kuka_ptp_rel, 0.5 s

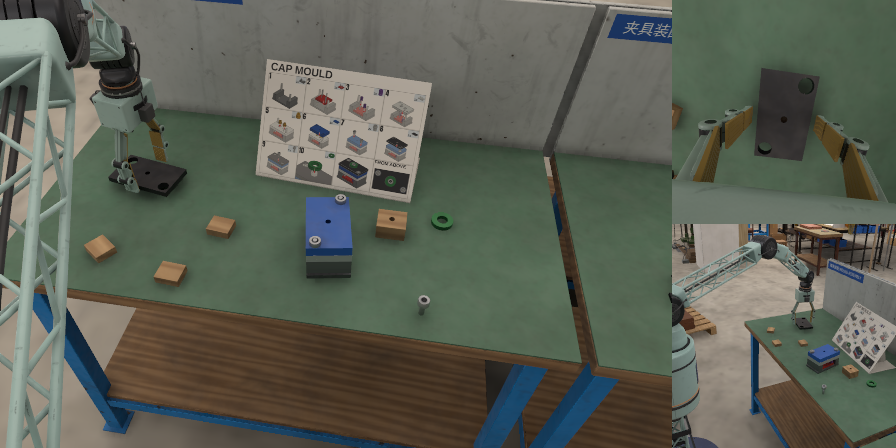R joints -21 69 57 0 54 -59, 993 364 45, 0 0 -100, 98 -19 0, 120. Torso joints 253. Base. Camera 10 -265 943, 69 9 -71, 15 -99 2

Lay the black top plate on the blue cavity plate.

PTP_REL {A1 0.01, A2 0.07, A3 -0.13, A4 0.00, A5 0.08, A6 -0.02}
GRIP(81.8)
